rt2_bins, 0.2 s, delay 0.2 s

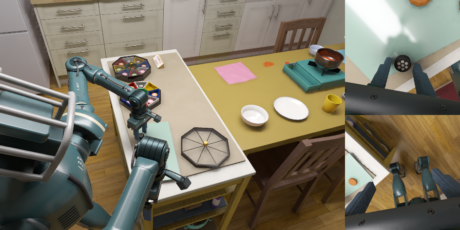R 352 21 254, 0 0 -100, 0 -100 0, 110. L 198 420 42, 1 0 -100, -41 -91 0, 42. Base. Camera 438 -337 937, -10 71 -70, 98 18 5

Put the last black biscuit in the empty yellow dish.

0 128 128 128 128 128 128 0 128 128 128 128 128 128 188 128 128 128
